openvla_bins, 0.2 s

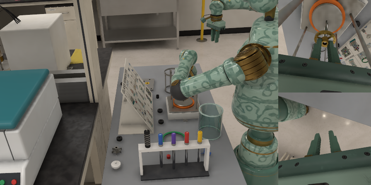R 454 -318 1782, 6 87 50, -49 -41 77, 22. L 250 -45 1670, 0 65 76, -99 12 -10, 17. Base. Camera 982, -6 -87 -50

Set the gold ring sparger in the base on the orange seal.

128 128 128 128 128 128 52 129 144 137 128 128 128 0 128 128 128
